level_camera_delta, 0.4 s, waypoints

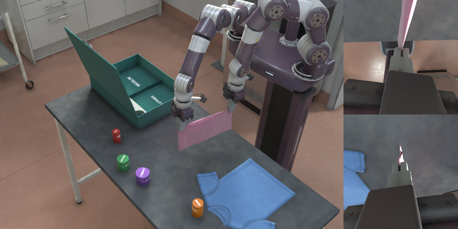R 37 1149 1216, -4 100 -2, -48 0 87, 2. L 256 1148 1337, -5 100 6, -48 -7 87, 2. Base. Camera 1317, 0 66 75, 100 0 0

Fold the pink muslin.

R500500500500500500499 L500500500500500500499 B500500500
